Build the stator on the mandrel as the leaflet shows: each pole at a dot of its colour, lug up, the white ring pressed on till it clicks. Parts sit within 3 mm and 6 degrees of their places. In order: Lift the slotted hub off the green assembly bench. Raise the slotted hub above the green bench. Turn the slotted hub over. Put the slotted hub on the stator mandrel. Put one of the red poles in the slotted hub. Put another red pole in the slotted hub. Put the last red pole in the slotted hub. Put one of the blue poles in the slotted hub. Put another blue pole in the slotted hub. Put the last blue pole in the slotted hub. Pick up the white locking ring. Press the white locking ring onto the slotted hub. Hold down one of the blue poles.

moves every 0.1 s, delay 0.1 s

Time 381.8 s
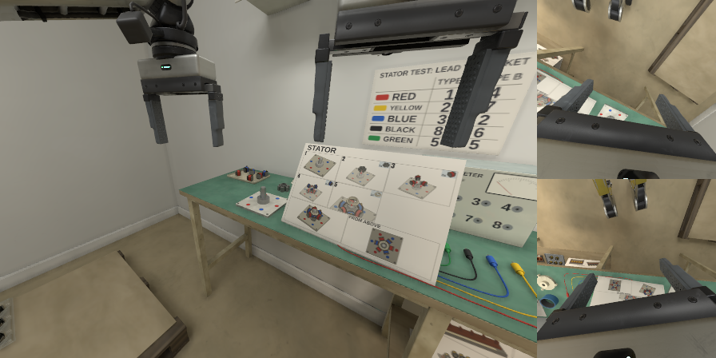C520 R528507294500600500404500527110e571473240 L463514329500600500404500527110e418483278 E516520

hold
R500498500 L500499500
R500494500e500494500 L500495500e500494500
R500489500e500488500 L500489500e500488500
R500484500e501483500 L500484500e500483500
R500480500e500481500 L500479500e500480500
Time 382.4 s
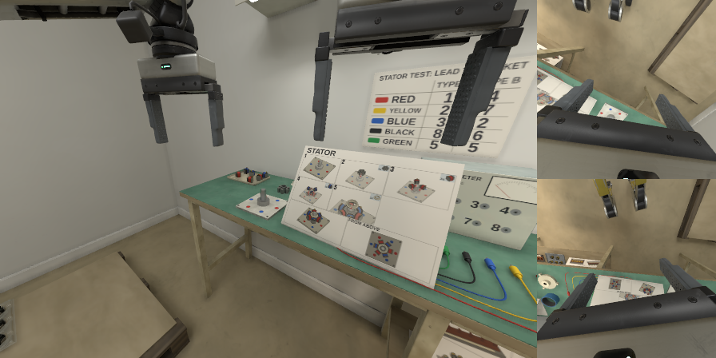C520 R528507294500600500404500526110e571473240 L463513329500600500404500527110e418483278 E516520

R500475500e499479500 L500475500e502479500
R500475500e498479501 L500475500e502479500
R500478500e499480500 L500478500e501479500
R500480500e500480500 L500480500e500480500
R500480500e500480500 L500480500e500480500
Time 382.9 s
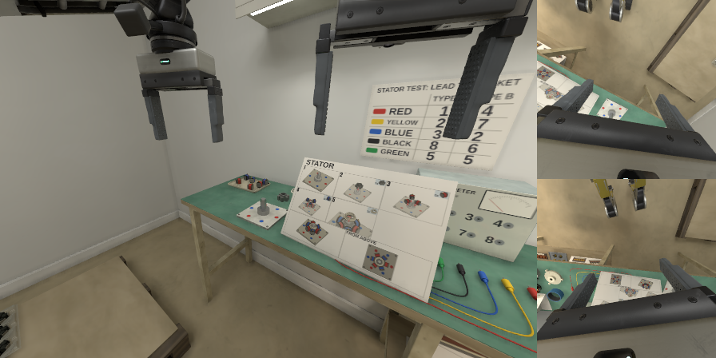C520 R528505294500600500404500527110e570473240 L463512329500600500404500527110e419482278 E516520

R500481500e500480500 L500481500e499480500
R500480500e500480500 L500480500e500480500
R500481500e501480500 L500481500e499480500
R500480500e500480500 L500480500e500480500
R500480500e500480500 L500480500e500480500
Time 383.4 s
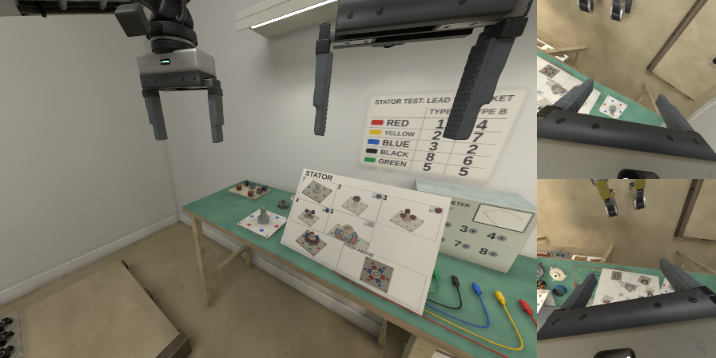C520 R528506294500600500404500527110e571473240 L463512329500600500404500527110e419482278 E516520

R500479500e500480500 L500479500e500480500
R500480500e500480500 L500480500e500480500
R500481500e500480500 L500481500e500480500
R500481500e500480500 L500481500e500480500
R500480500e500480500 L500480500e500480500
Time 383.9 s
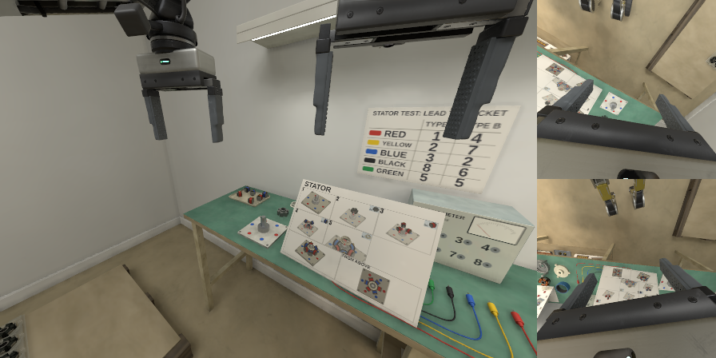C520 R528506294500600500404500527110e571473240 L463512329500600500404500527110e419482278 E516520

R500481500e500480500 L500481500e499480500
R500481500e500480500 L500481500e499480500
R500482500e501480500 L500482500e499481500
R500487500e502481499 L500487500e497482500
R500493500e502488500 L500493500e498489500
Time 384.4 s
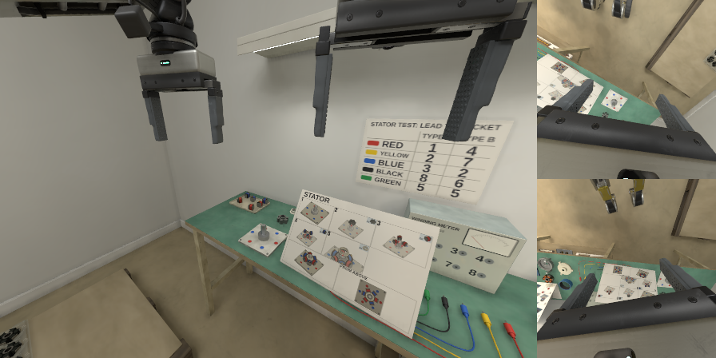C520 R528507294500600500404500527110e571473240 L463513329500600500404500527110e418483278 E516520

hold
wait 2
R500499500
hold
B501500501
B505500507
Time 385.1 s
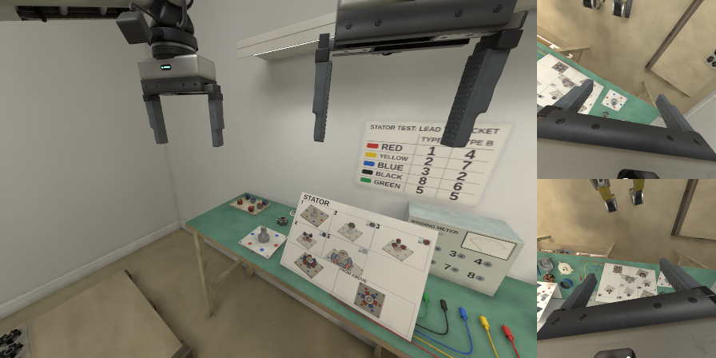C520 R528507294500600500404500527110e571474240 L463514329500600500404500527110e418483278 E516520

B511500516
B517500526
B523501535
R499500501 L499500501 B529501544
B534502552
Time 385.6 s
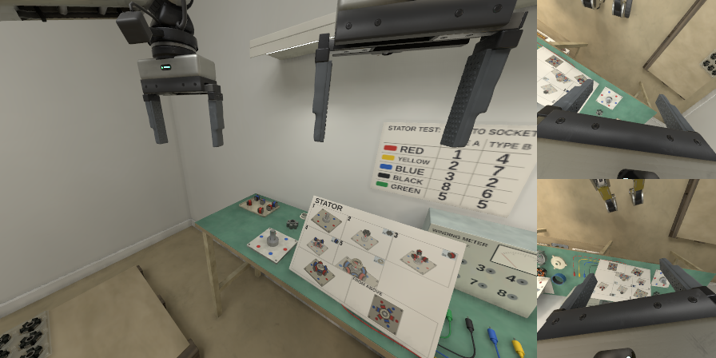C520 R528507294500600500404500527110e571474243 L463514329500600500404500527110e417483278 E516520

B539502559
B543503565
L499500500 B546503570
B549503574
B551503577
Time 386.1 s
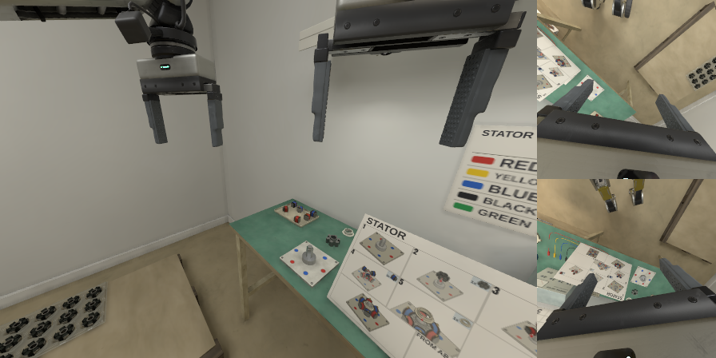C520 R528507294500600500404500527110e571473245 L463514329500600500404500526110e417483278 E516520

B552504579
B552504579
B552504579
R499500500 B551504577
B549504575
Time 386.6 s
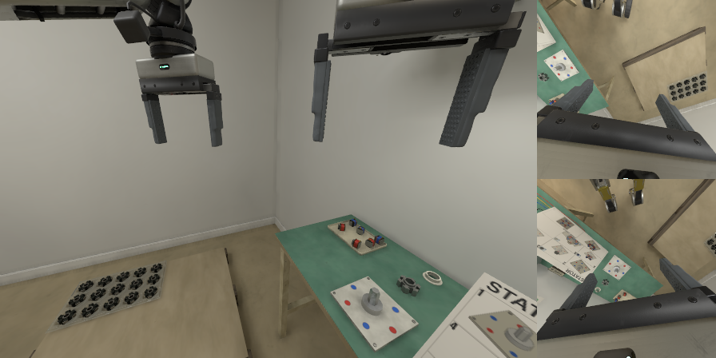C520 R528507294500600500404500527110e571473245 L462513329500600500404500526110e417483278 E516520

B547503571
B543502566
B539502559
B534502552
L500500499 B530501545
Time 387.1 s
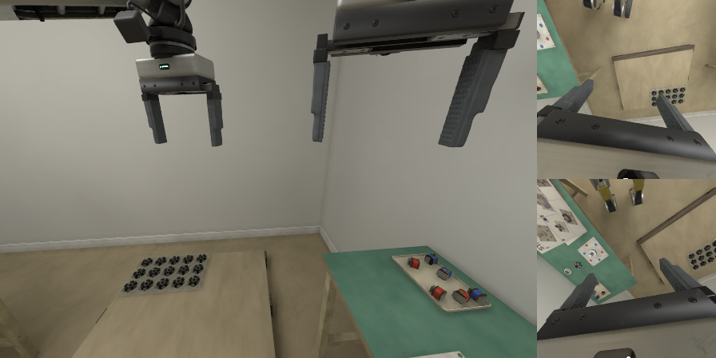C520 R528507294500600500404500527110e571473243 L463514329500600500404500526110e417483278 E516520

B524501537
R501499499 B518500527
L501499499 B512500518
R501500498 L501499499 B506500509
B502500500
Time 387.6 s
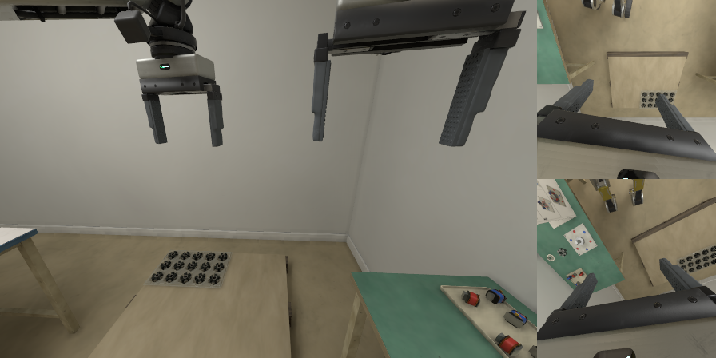C520 R528507294500600500404500527110e571473240 L463514329500600500404500527110e418483278 E516520

B501500491
B502500484
B504500478
R501500501 L501500501 B506500471
L501500501 B508500463
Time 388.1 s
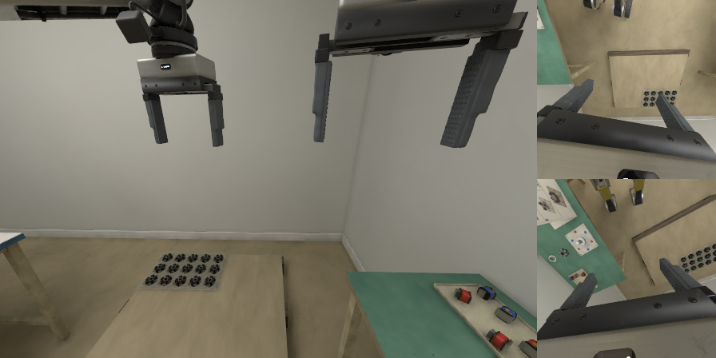C520 R528507294500600500404500527110e572474239 L463513329500600500404500527110e419483280 E516520

R501500500 B509500457
B510499451
L501500500 B510499446
B511499440
B513499435
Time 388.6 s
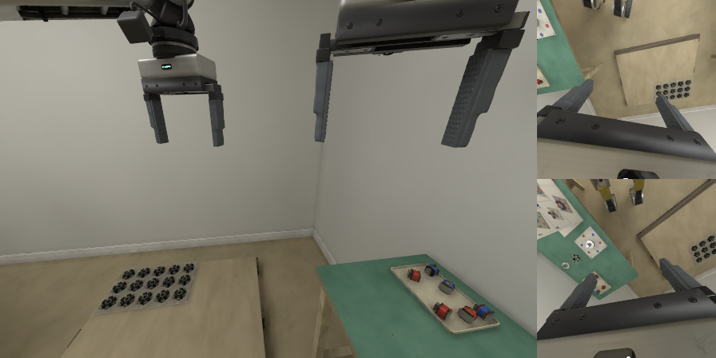C520 R528507294500600500404500527110e572474238 L463513329500600500404500527110e420483281 E516520

B514499431
B514499427
B514499424
B515499421
L501500500 B515499419
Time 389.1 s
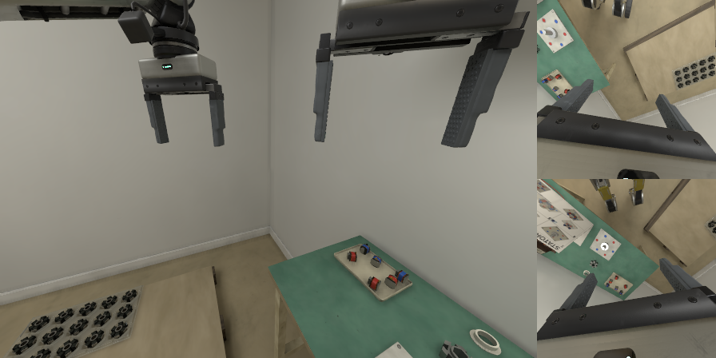C520 R528507294500600500404500527110e573474238 L463513329500600500404500527110e421483282 E516520

R501500500 B515499418
B516499418
B516499418
B516499418
B515499419
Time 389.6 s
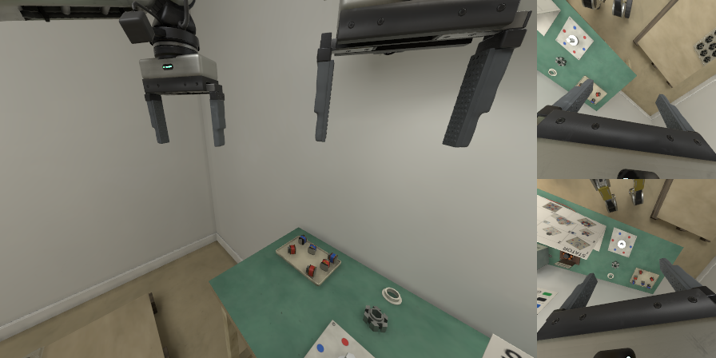C520 R529507293500600500404500527110e573474238 L464514329500600500404500527110e421483282 E516520

B515499421
B515499424
B514499427
B513499431
B512499435
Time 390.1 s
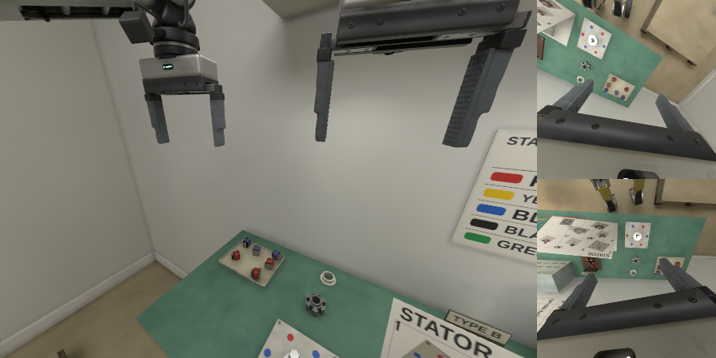C520 R529507293500600500404500527110e572473238 L464514329500600500404500527110e421483281 E516520

B512499439
L499500500 B511500445
B509500451
R499500500 B508500457
B507499463
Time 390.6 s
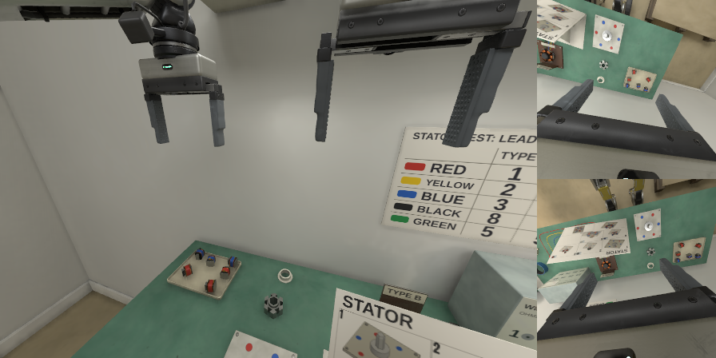C520 R529507293500600500404500527110e572474239 L463514329500600500404500527110e420483280 E516520

B506500470
R499500500 L499500500 B505500477
B503500484
B501500491
L500500499
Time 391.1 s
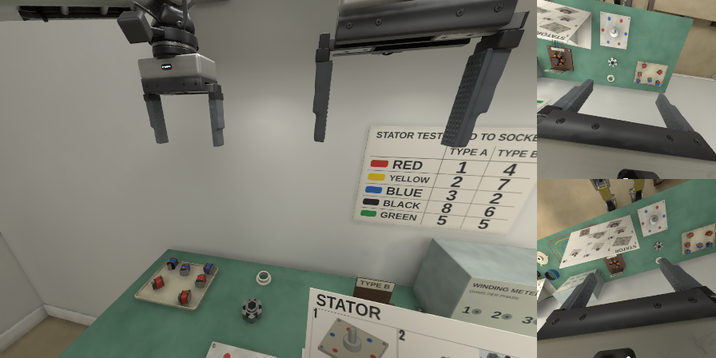C520 R528507294500600500404500527110e571474239 L463514329500600500404500526110e418483278 E516520

hold
hold
R500500501
hold
hold
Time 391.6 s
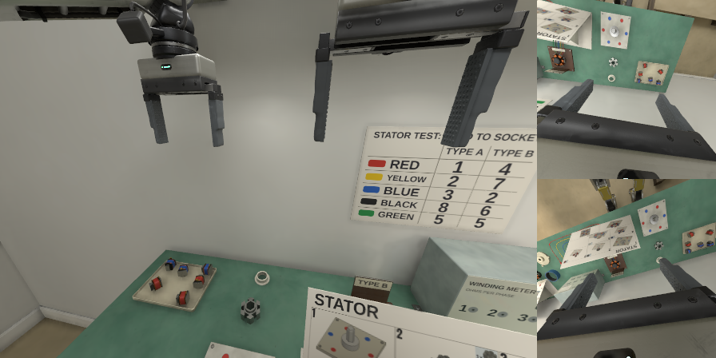C520 R528507294500600500404500527110e571474240 L463514329500600500404500526110e418483278 E516520

E500501
E501517
E503545
E505577
E506597
E506598
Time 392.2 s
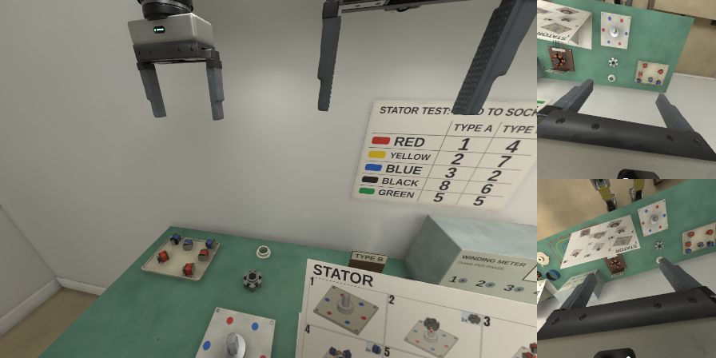C532 R529502294500600500404500528110e571468240 L464508331500600500404500528110e419477280 E517532

E505577
E503546
hold
hold
hold
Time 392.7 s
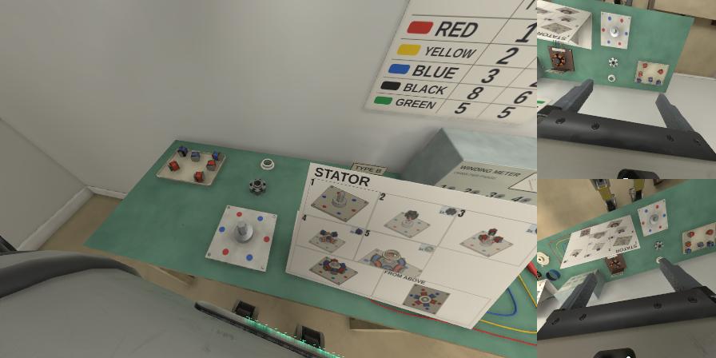C551 R531494297500600500405500530110e572460242 L467500335500600500405500530110e420470286 E518551

hold
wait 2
L501508500500495500464e497504504
L503518501500489500500e493509508
L506531503500481500500e489515513
L509543504500474500500e488521518
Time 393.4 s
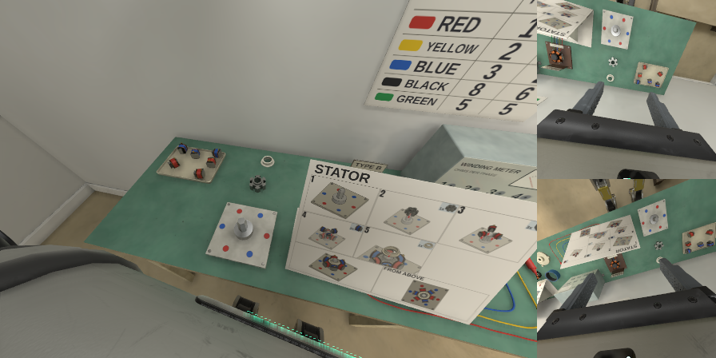C551 R531494297500600500405500530110e572460242 L468506335500600500402500518074e417473289 E518551

L510550504500470500500e489524519
L510551504500468499500e492520515
L510551504500468499500e495518514
L510552504500468500500e498520517
L511553504500467500500e500520517
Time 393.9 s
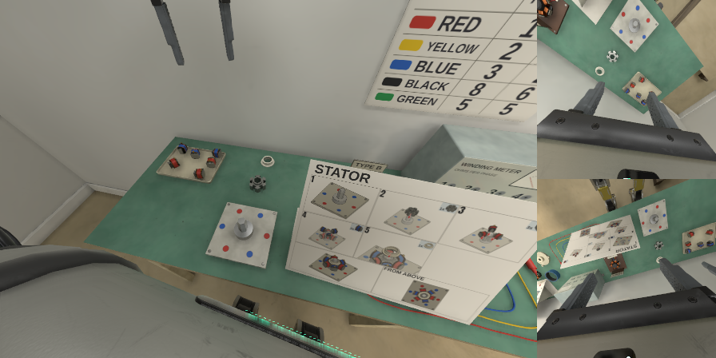C551 R531494297500600500405500530110e572460242 L473533338500600500408500461074e414485298 E518551

L511552505500467499500e502520516
L510552504500468499500e504520516
L510552504500468500500e506521517
L510552504500467500500e508522517
L511552504501467500500e509525517
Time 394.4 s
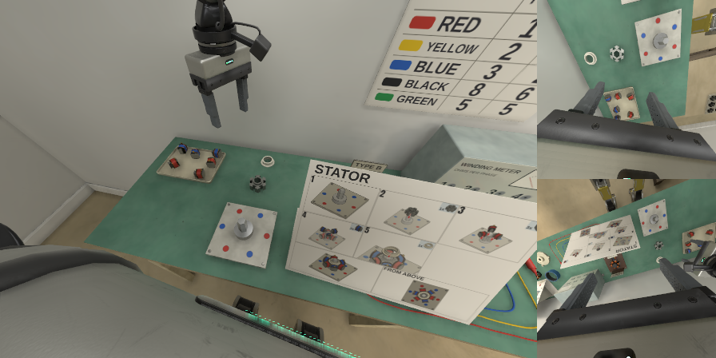C551 R531494297500600500405500530110e572460242 L479563340500600499447499415074e417496308 E518551

L511552504501468500500e511525516
L510552504500468499500e514521514
L510552505500467499500e515524514
L510552505500467500500e515529514
L510552504500468500500
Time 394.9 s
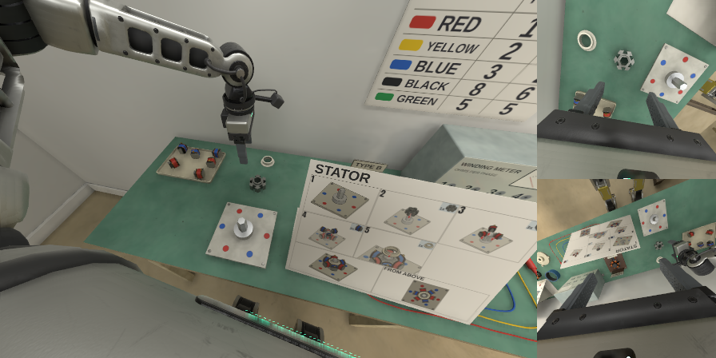C551 R531494297500600500405500530110e572460242 L485592342500600499507499400074e425510316 E518551

L510550504501469500500e516529510
L508542503501475500500e511529507
L506532502500482500500
L503521502500489500500
L501512501501495500500
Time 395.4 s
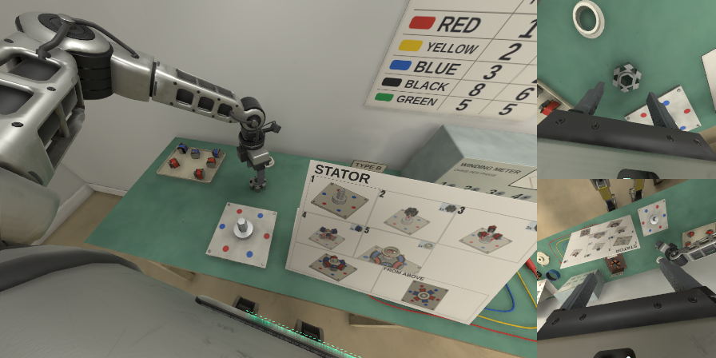C551 R531494297500600500405500530110e572460242 L489615344500600499551500414074e432524320 E518551

L500507500
L500504500
hold
hold
hold
L502504501
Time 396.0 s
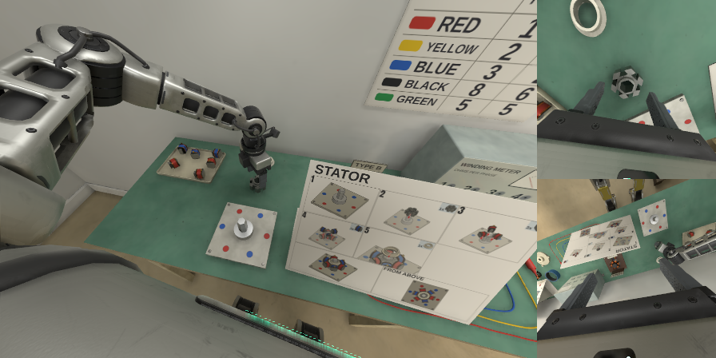C551 R531494297500600500405500530110e572460242 L489618344500600500553500415074e432525320 E518551

L503510502500500499500
L502516502
L500520501
L500518500
L500512500
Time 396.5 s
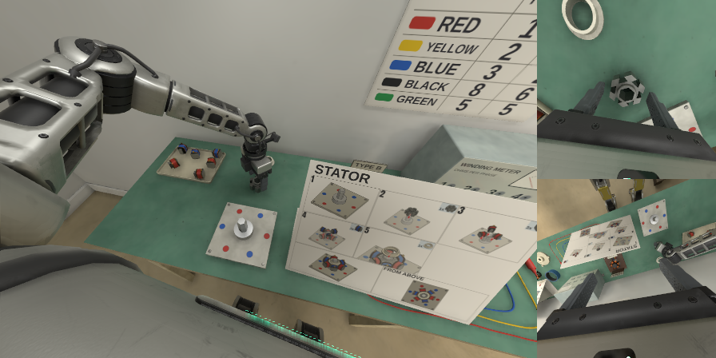C551 R531494297500600500405500530110e572460242 L490625345500600500553500415074e435530321 E518551

L500506500
hold
hold
hold
L500500500500500500460
L500500500500500500460
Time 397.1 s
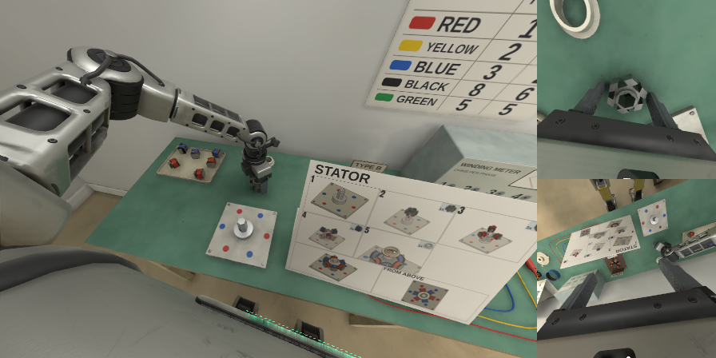C551 R531494297500600500405500530110e572460242 L490628345501600500553500415074e435531321 E518551

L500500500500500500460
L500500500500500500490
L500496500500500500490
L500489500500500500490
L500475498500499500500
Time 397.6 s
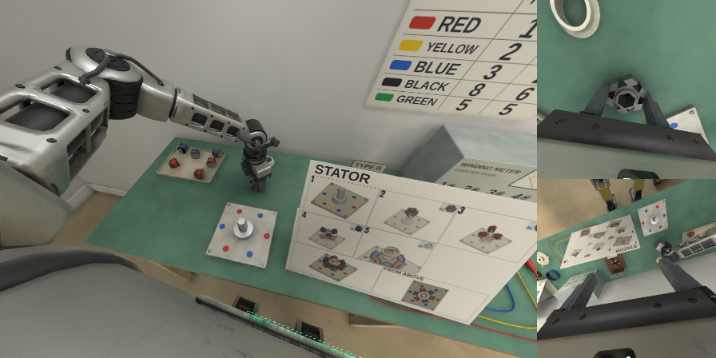C551 R531494297500600500405500530110e572460242 L490626345500600500553500415056e435530321 E518551

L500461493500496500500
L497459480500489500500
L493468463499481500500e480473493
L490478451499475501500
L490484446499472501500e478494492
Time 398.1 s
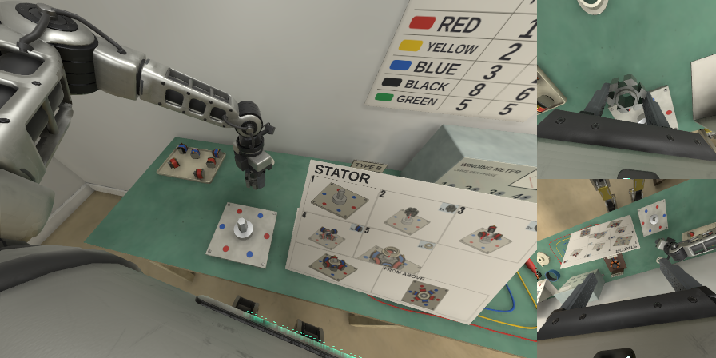C551 R531494297500600500405500530110e572460242 L487608330501600500573500432056e426517318 E518551

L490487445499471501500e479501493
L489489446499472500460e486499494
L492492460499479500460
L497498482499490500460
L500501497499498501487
